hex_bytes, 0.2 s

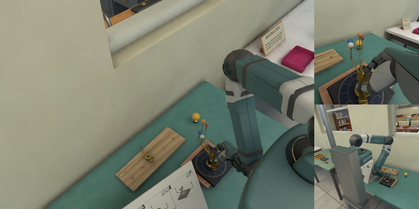R 207 969 577, -55 82 17, 29 0 96, 17, tips 15 24 124, 15 67 126, 6 45 63. Base. Camera 1062, -3 74 67, 100 3 0

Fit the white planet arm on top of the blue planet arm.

87F7FF76581F7CA7B5B8E7FC7938027FC879802800804818800800800
